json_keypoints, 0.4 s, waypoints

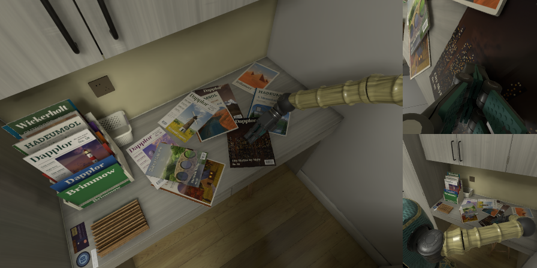R 760 -343 23, -2 78 -62, 3 -62 -78, 0. Base. Camera 340 66 909, 52 -20 -83, -46 -89 -7
{"arm": {"points": [762.6, -437.1, 97.7, 759.5, -336.8, 31.1, 760.1, -349.2, 15.5]}, "base": [0.0, 0.0, 0.000]}

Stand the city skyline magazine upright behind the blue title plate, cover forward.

{"arm": {"points": [717.8, -422.2, 94.2, 712.2, -322.1, 27.5, 712.9, -334.6, 11.7]}, "base": [-0.1, 0.0, 0.000]}
